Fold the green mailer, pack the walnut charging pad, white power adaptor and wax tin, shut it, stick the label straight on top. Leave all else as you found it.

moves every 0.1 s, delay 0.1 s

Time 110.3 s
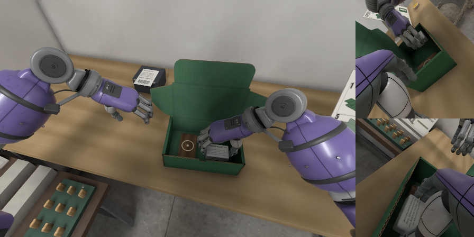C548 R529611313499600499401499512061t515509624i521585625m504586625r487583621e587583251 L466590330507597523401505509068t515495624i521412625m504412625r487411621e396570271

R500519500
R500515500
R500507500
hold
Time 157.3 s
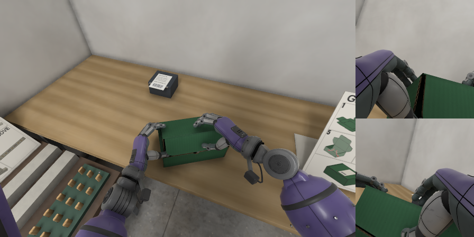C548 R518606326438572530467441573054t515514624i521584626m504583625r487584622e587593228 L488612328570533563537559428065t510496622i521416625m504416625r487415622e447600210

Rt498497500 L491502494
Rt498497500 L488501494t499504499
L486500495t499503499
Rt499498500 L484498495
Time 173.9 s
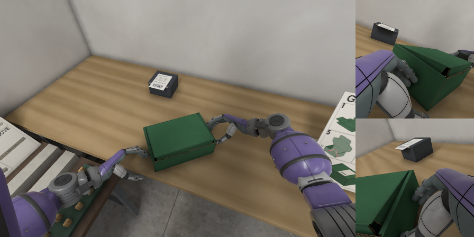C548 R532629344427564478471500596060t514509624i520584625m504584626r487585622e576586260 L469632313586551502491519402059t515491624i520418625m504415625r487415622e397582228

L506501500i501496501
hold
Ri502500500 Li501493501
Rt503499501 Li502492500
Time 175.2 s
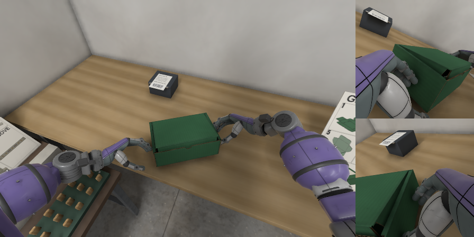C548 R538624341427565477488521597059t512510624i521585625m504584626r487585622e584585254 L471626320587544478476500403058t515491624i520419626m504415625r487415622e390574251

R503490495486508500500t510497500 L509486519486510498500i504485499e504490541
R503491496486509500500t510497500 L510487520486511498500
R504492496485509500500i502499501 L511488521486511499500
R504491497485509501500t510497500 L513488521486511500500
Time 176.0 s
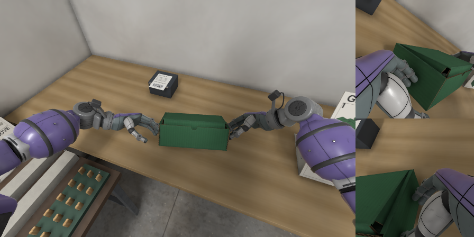C548 R547617338421556474514558581060t515509624i521585626m504584626r487585622e590579256 L476615337577525442451464420060t515491624i522416625m504415625r487415622e404572282

R504495498488508503500 L519493518489510501500
R504496500489507503500i502498500 L518494516490509501500
R502496501491505503500 L517495513491508501500i502488500
R500496501493504503500i502498500 L515496509492506501500
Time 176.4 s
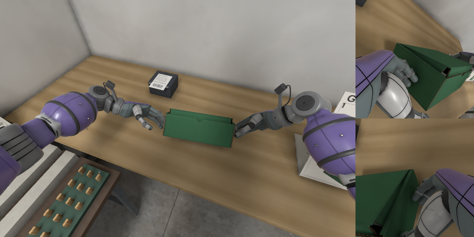C548 R551616337417549474521570568061t516508624i521585625m504584626r487585622e591577258 L481612345570516430444451433060t515491624i522415625m504415625r487415622e419571295

R497497501496502502500t508499500 L511498503495504501500
L508499499
Li502487499
Rt508500500
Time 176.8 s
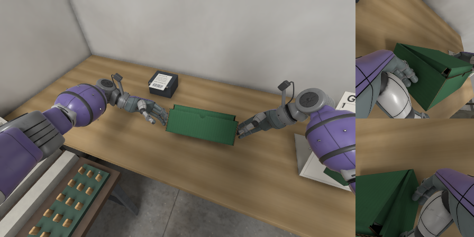C548 R553615337416547474522574564061t516508624i521585625m504584626r487585622e591576258 L483611347567513427443447437060t515491624i521416626m504415625r487415622e423570298

Rt507500500 L507500497499502499500
R494499505496500502500i501497501 L507499501496502500500i501487499
R495498508493500503500 L508498504493502501500
R495498508493499503500 L508498505493502501500
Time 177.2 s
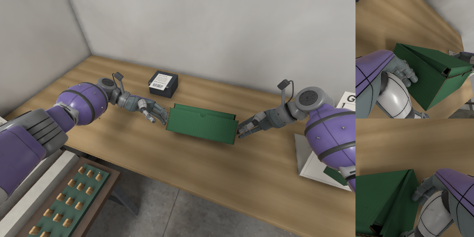C548 R553615339415545472521578560061t515509624i521585626m504584626r487585622e589574262 L483611349567511427444443440060t515491624i521416626m504415625r487415622e426568301

R494498506495499502500 L507499502494502500500
R493498502499500501500t507500501i502497500 L506501498498502499500
R492499498504500500500 L505502493503502499500
R491501492509500499500t507501501 L503504487509502498500
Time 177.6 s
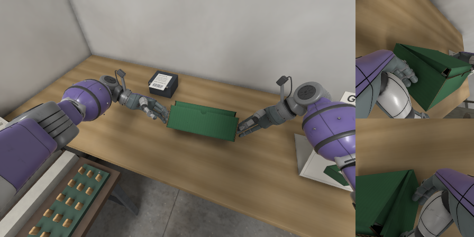C548 R553615339415544471521579558061t515508625i521584626m504584626r487585622e589574263 L483610349567509426444442442060t515491624i521417626m504415625r487415622e428568302

R490502488514500498500i502497499 L502506482513502496500i502486499
R489503485516499497500 L501509480515501495500e472509478
R489504484518499496500e512513463 L501510479517501494500
R489506485518500497500t508502500 L501511479518502495500
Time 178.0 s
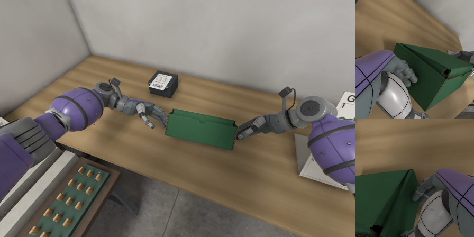C548 R552617334418555482525562575061t515508625i521585625m504584626r487585622e595580249 L482614343568523430441459430060t515491624i520415625m504415625r487415622e415572292

R489508484518500497500 L502512480518502495500
R489508485518499497500 L502513481517502494500
R489509485518499497500i501497501 L502514481517502494500i503489499
R489510486519499497500t507502499 L502516482518502495500
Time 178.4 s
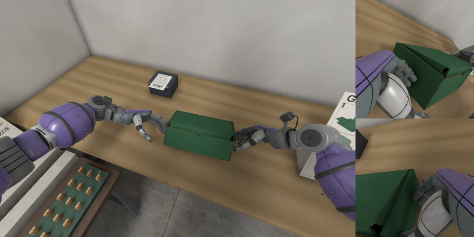C548 R550621328422562498528538588061t515509625i521585625m504584626r487585622e597584233 L480621336569537438439483422062t515491624i520413625m504415625r487415622e408576282

R490511487518499497500t507502499 L503516483518502495500i504491499
R490512489517499498500i502495501 L503516485517502495500i504492499
R491511490515499498500t506502500 L504515488515503495500i504493500
R492511492513500498500i502495500 L505513490512503495500i504493500
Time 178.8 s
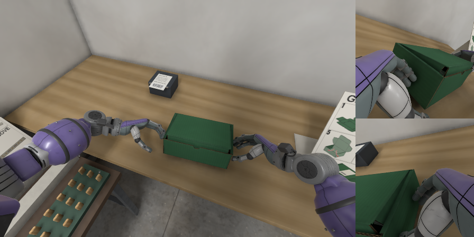C548 R549626323425565514529513595061t516509624i520585626m504584626r487585622e596587220 L479628332571548448439506421061t515491624i520413625m504415625r487415622e407580275

R492509494510500499500i502495500 L505511491510502496500i504494500
R492507496508499499500i502495500 L505508493508502497500i505493500
R493505498506499499500t506503501 L504506494506502498500i505493501
R498503498 L501503497
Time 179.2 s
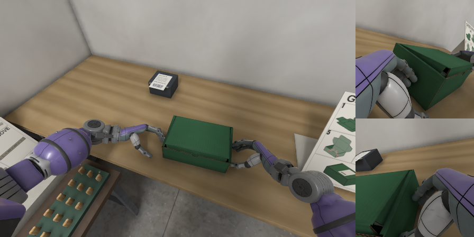C548 R549629322427565522529500596061t516508624i521584626m504584626r487585622e595588216 L479632331573551455439518423060t515491624i521415625m504415625r487415622e408583271

R503500497 L497499499
R507487494500498500500 L492487502502502500500i503494500e490490504
R509472491501495498500t502502500i500499499 L487475506505502502500i501498500e483484503
R505465488501492496500t497499500i499503500 L488469509508502503500i497505500e483483502
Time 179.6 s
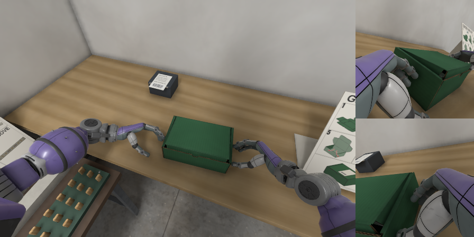C548 R551623319427565520525499597056t521511625i523580626m504584626r487585622e600584214 L475626331572553455438521425064t515491624i525408626m504415625r487415622e404580272

R497464486502489494500t495498500i499504500 L493468511511502503500i496507500
R487469486502488493500t495498500i499503500 L497469511514503504500
R478474487502487493500 L499468512515503505500
R469482490502487494500 L500468512515503505500i500501500
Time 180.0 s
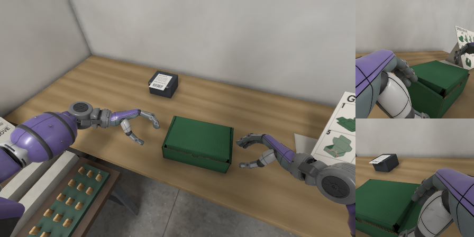C548 R546609312431572510508494600059t516510625i521584625m504584626r487585622e607577214 L473613337566566464433530432061t515491624i521415626m504415625r487415622e398573273

R463489493502488494500 L501470511515503504500
R460494495501489495500 L501470512516502504500
R461498497501491496500 L501473510514502504500
R464503498501494497500 L501482506509501502500e495490504
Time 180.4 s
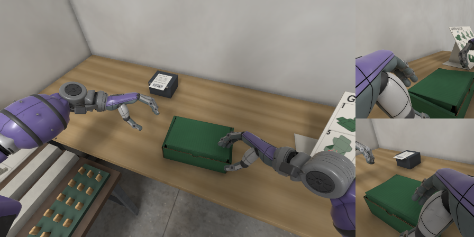C548 R530607309436577501491492599059t515510625i521584625m504584626r487585622e602582221 L473601342560577478428540443060t515491624i521415626m504415625r487415622e395568275

R469507499 L500493502
R483505500500499500500 L500500500500500500500
R494501500500499500500
hold
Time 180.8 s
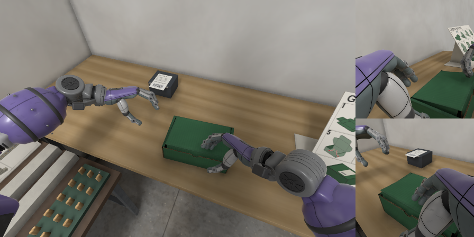C548 R522609309438578499488492599059t515510625i521584625m504584626r487585622e597586224 L473599343560578480428541444060t515491624i521415626m504415625r487415622e395566275

hold
R501505500
R501510500
R500510500
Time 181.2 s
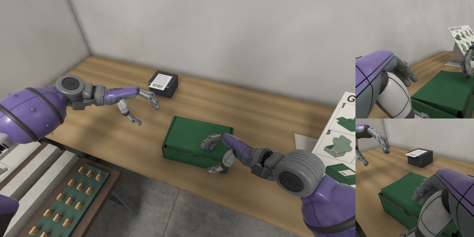C548 R522611309438578499488492599059t515510625i521584625m504584626r487585621e597587224 L473599343560578480428541444060t515491624i521415626m504415625r487415622e395566275

R500508499
R500508499
R500508500
R500507500
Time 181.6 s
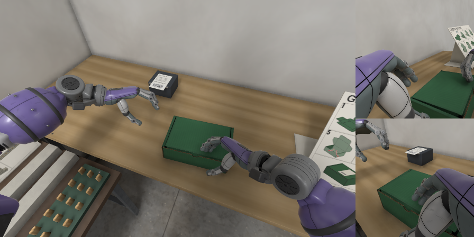C548 R522614309438578499488491599059t515510625i521584625m504584626r488584621e596587223 L473599343560578480428541444060t515491624i521415626m504415625r487415622e395566275

R500506500
R500506500
R500505500r500501500
R500504500
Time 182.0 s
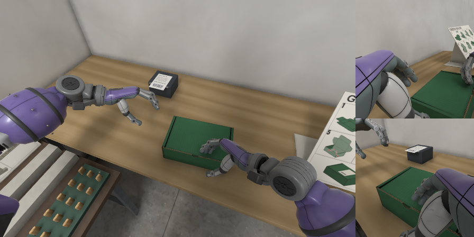C548 R522616309438578499488491599059t515510625i521584625m504584626r488584621e596588222 L473599343560578480428541444060t515491624i521415626m504415625r487415622e395566275

Rr499502501
hold
Rr498502501
R499501500r498503501
R500493499r497503501
R503483501500499500500
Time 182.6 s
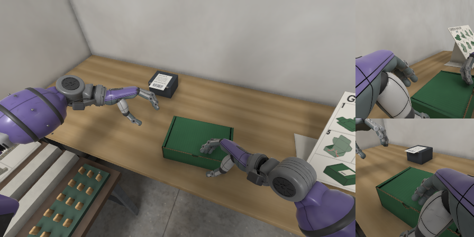C548 R522615309438578500488491599060t515510625i521584625m504584626r488585622e596587222 L473599343560578480428541444060t515491624i521415626m504415625r487415622e395566275

R515477508503495497500r499500500
R527478514506491493500r501499499
R531480515508488491500
R529482513509487490500r501499500
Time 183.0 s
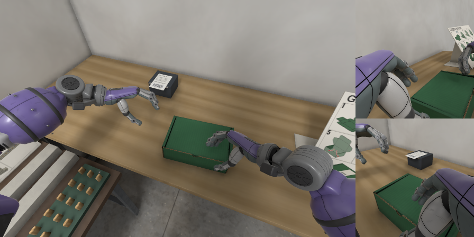C548 R530607313444583499478486597060t515509625i521584625m504584626r487585622e604579228 L473599343560578480428541444060t515491624i521415626m504415625r487415622e395566275

R526484509508488490500
R523485505508488490500
R521486502508488489500
R519487501507489489500
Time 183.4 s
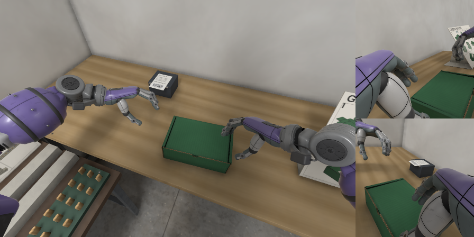C548 R541600316457590501458479588060t515509625i521584625m504584626r487585622e610571231 L473599343560578480428541444060t515491624i521415626m504415625r487415622e395566275

R512492500505493494500
R504498500502497498500
R500500500
hold
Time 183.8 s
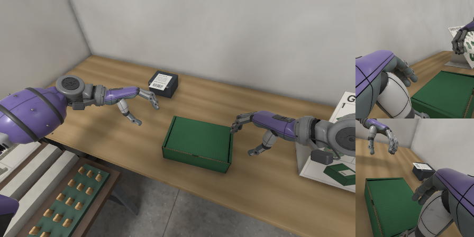C548 R546597316464593503449478583060t515509625i521584625m504584626r487585622e611568231 L473599343560578480428541444060t515491624i521415626m504415625r487415622e395566275

L500499500
R500499500 L500498500
Re504503503 Le497504501
R500499500e506508504 Le495507502
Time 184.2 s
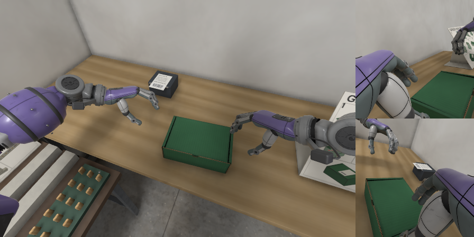C548 R546596316464593503449478583060t515509625i521584625m504584626r487585622e612567231 L473598342560578480428541444060t515491624i521415626m504415625r487415622e394566275

Re505512505 Le493509503
Re505512506 Le493508503
Re505514506 Le494510503
R500500500e504514506 L500499500e494510503
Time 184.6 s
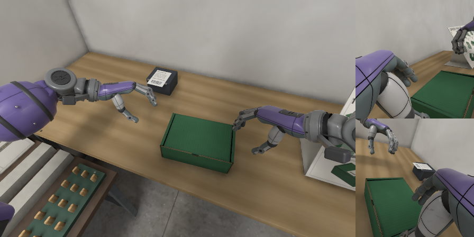C548 R545587312464593503449478583060t515509625i521584625m504584626r487585622e613564230 L472589339560578480428541444060t515491624i521415626m504415625r487415622e390561272

Re503512505 Le496508502
R500500500e502509504 L500501500e497506502
R500501500e502506503 Le498505501
hold
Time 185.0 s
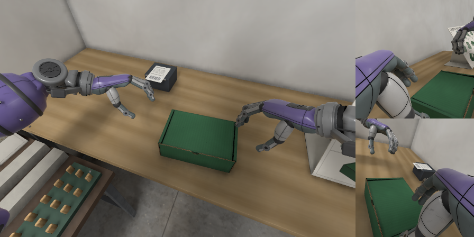C548 R544581310464593503449478583060t515509625i521584625m504584626r487585622e614562230 L472583337560578480428541444060t515491624i521415626m504415625r487415622e388558271

R500500500
hold
hold
L500501500
Ri500501500
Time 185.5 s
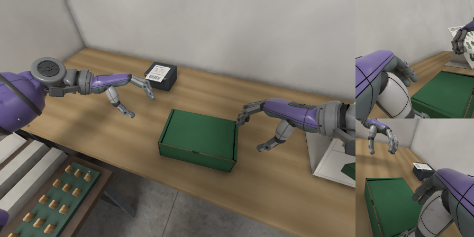C548 R544581310464593503449478583060t515509625i521584625m504584626r487585622e614562230 L472583337560578480428541444060t515491624i521415626m504415625r487415622e388558271

Rt513507501i500509499m499503500r500501500
Rt541528494i502528494m499520501r500510500
Rt553552479i504545483m500544495r499525498
Rt538568461i505545475m501558480r497541489
Rt497569454i503529480m501541480r496541482
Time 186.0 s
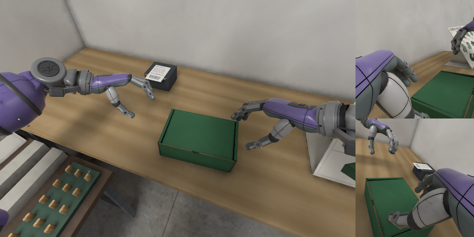C548 R544581310464593503449478583059t566547613i524622615m504619625r487604621e614562230 L472583337560578480428541444060t515491624i521415626m504415625r487415622e388558271

Rt484545468m500522483r497531480
Rt490519485i501505495m500509491r498516487
Rt496506495i501503496r499508492
Rt496502500 L500500501501500500500t500497501m500502500r500502500
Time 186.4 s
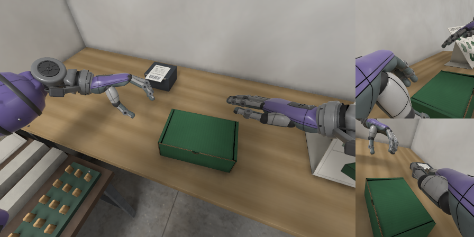C548 R544581310464593503449478583030t560602574i527643598m504652603r483642600e614562230 L472583337560578480428541444060t515491624i521415626m504415625r487415622e388558271

L498501510505495500500t500492501i500506500m500508500r500508500
Ri500501498 L497503520509489499500t500488500i500510500m500512500r500512500
Rt501500500 L496504524511487499500t500490500i500511500m500512500r500512500
Rt501500500i500501498 L496503524511487499500t500490500i500512500m500512500r500511500
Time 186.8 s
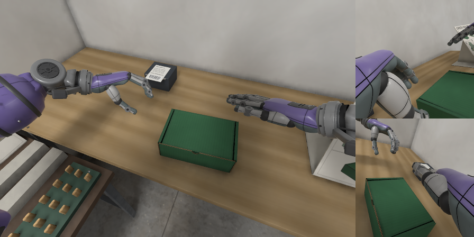C548 R544581310464593503449478583029t556604575i527642599m504653602r482645597e614562230 L471583343562578493434547441043t515481625i521423626m504425625r487425622e388559270

Ri500502497 L496504525512486499500t500492500i500507500m500505500r500505500
Rt501500500 L496504526512486499500t500496500i500507500m500504500r500504500
Rt499500500 L497504525512486500500t500498499i500504499
L498505525511486500500t500493498i500506498m500504499e504506500
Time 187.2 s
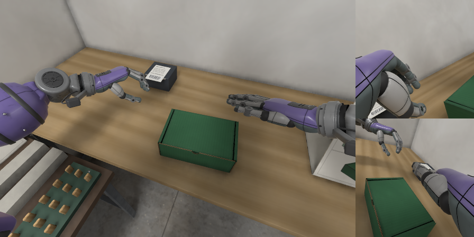C548 R544581310464593503449478583029t558603574i527641600m504653602r482645597e614562230 L469585355561577519447558438025t515473625i521433626m504433626r487433622e389563268

Rt499500500 L499505524511487499500t500499500i500501500m500501500e506508502
Rt499501500 L499505525512486499500
Rt498501500 L500506525512486499500
Rt499501500 L501506525512486499500
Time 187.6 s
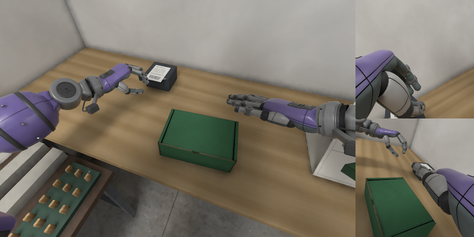C548 R544581310464593503449478583028t556604574i526641600m504653602r482645597e614562230 L468587367555571544460569439021t515471624i521435626m504435625r487434622e393567270

L502507525512486499500
L501506525512487499500
Rt498501500 L501507525511487499500e517511513
Rt496501500 L501508526511486500500
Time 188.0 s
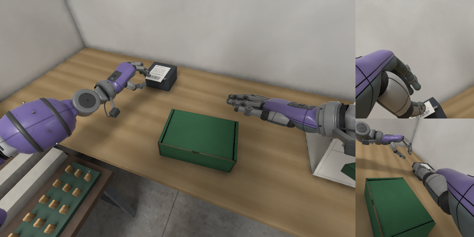C548 R544581310464593503449478583028t556604574i526641600m504653602r482645597e614562230 L468589379545560566473580446022t515472625i521435626m504435625r487434622e398570275

Rt497501500 L501506527512485500500
Rt502499500 L501507524511487499500
Rt503499500 L501505516507492499500
L500502506503496500500
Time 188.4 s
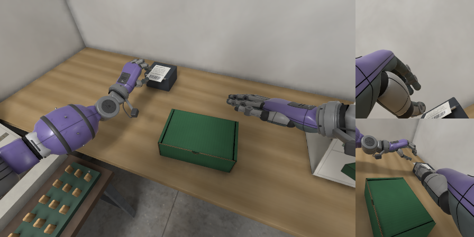C548 R544581310464593503449478583028t554604574i526641600m504653602r482645597e614562230 L468591390531548582484588455022t515472625i521435626m504435625r487434622e409577279

hold
hold
L501515499
L501529499
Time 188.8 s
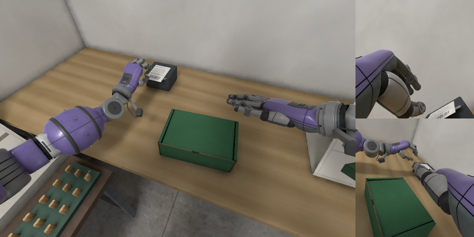C548 R544581310464593503449478583028t556604574i526641600m504653602r482645597e614562230 L468592391529546584484589456022t515472625i521435626m504435625r487434622e410578279

L503532504
L504524509
L505514511
L505505512
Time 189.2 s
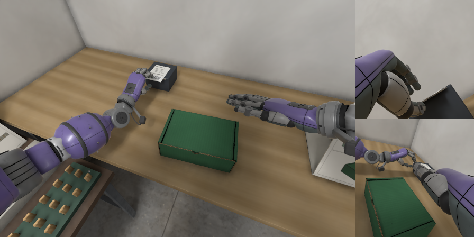C548 R544581310464593503449478583028t556604574i526641600m504653602r482645597e614562230 L469604393530546583484589456022t515472625i521435626m504435625r487434622e416579283

L505500513
L503500512
L502500507
L501500503
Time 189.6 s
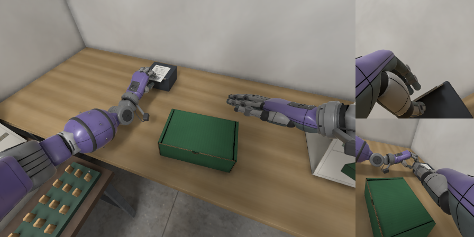C548 R544581310464593503449478583028t556604574i526641600m504653602r482645597e614562230 L471605398530546583484589456022t515472625i521435626m504435625r487434622e420579287

hold
hold
Lt500497500i500504500m500503500r500503500
Lt500495500i500506500m500505500r500505500
Lt500495500i500506500m500506500r500505500
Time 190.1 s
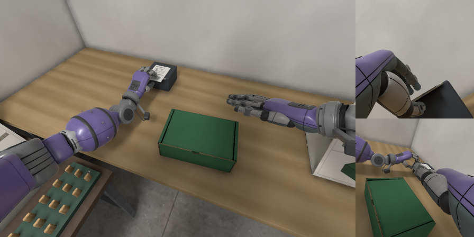C548 R544581310464593503449478583028t556604574i526641600m504653602r482645597e614562230 L471605398530547583484588456019t515470625i521437626m504437626r487436622e420579287

Lt500495500i500507500m500506500r500506500
Lt500495500i500506500m500506500r500506500
Lt500495500i500507500m500506500r500506500
Lt500495500i500506500m500506500r500506500
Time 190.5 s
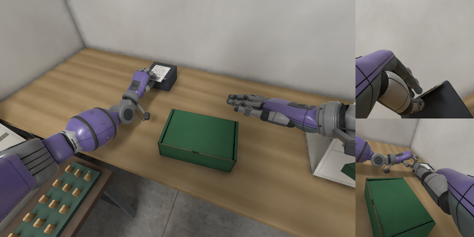C548 R544581310464593503449478583028t556604574i526641600m504653602r482645597e614562230 L471605398530547583484588456005t515464625i521445626m504444626r487443622e420579287

Lt500495500i500503499r500505500
L500500500m500501499
Lt500491497i499507498m500503498r500506500
Lt501486494i499511496m500505497
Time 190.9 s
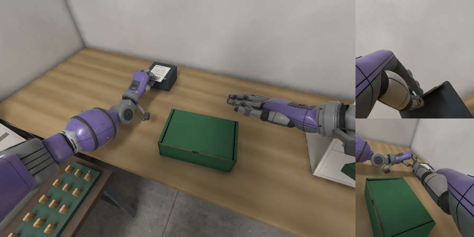C548 R544581310464593503449478583028t556604574i526641600m504653602r482645597e614562230 L471604398530547583484589456001t515463626i522447626m504446626r487449622e420579287

Lt502481492i498514495m501507497r501504498
L500500500i499512495r501505498
L500492499
R502502501500499500500 L499482498i499510496m500504498r501504498
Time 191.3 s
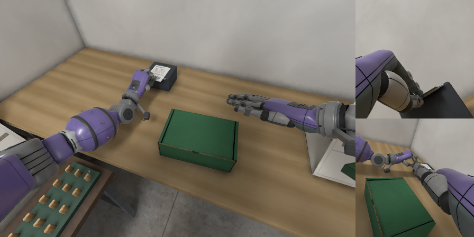C548 R544581310464593503449478583028t556604574i526641600m504653602r482645597e614562230 L471603398530546584484589457000t515462625i522451625m504449625r487451622e419579286

R511509501503494498500 L498469494i498508497r501504498e484497492
R521517502507487497500 L498458491r501502499e482497489
R526522504508484496500 L502458486e485500488
R527523506508484496500 L508465481e486499489
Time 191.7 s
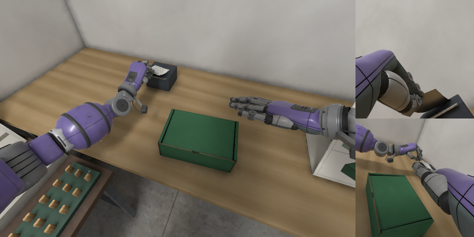C548 R551586312466594504438474574028t556604574i526641600m504653602r482645597e614563227 L471589396529547583485588456000t514461624i521451625m504449625r488455620e413578282

R526522506508484496500 L515476474500499500500e485496492
R525521507509484495500 L520485467
R524520508509484495500 L524494462500498499500
R524519508509484495500 L527496460500498499500
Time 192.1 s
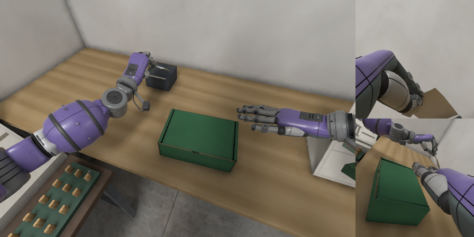C548 R562596314470595509421470554028t556604574i526641600m504653602r482645597e612566229 L478580383528547584485588456000t514461624i521451625m504449625r488455621e408577278

R523519509508484495500 L529498459
R520517509507485496500 L528498459500499500500
R512511506505490497500 L528497459500498499500
L528497460
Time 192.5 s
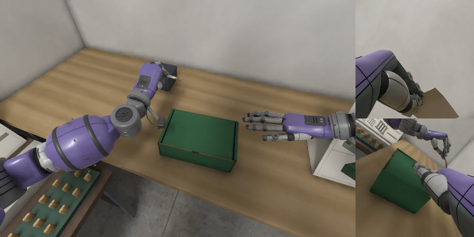C548 R571603318473595513410470531028t556604574i526641600m504653602r482645597e609568235 L490579365527547584487588455000t514461624i521451625m504449625r488455621e410582274

L528498460500499500500
L528497459500499500500
L528498459500499499500
L528499459500498499500t504482493
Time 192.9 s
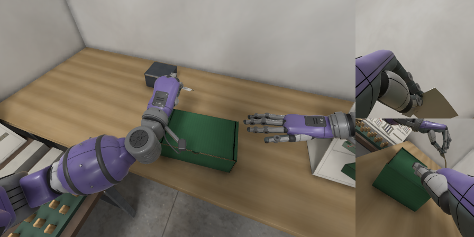C548 R571604319474595514409471530028t556604574i526641600m504653602r482645597e609568235 L502577347525547585489588455000t514461624i521451625m504449625r488455621e418589270

L529501459
L529502459500499500500
L527503460500499500500
L526505462499498499500
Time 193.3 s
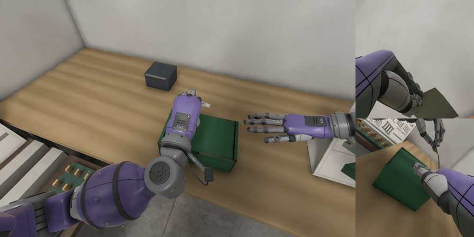C548 R571604319474596514409471530028t556604574i526641600m504653602r482645597e609568235 L515578330524547585490588454000t515461624i521451625m504449625r488455621e430598262

L517503476
L506501493500500500500
R500500500
L499500501
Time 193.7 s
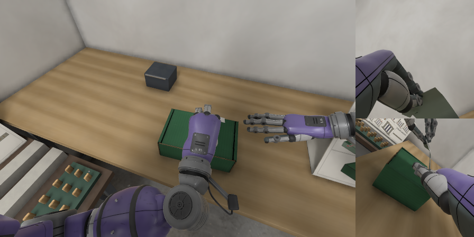C548 R571603318474596514409471530028t556604574i526641600m504653602r482645597e609568235 L521579321522547585491588454000t515461624i521451625m504449625r488455621e435600259

hold
hold
R490503503 L499507497500499498500
R479506506 L498514494499498497500
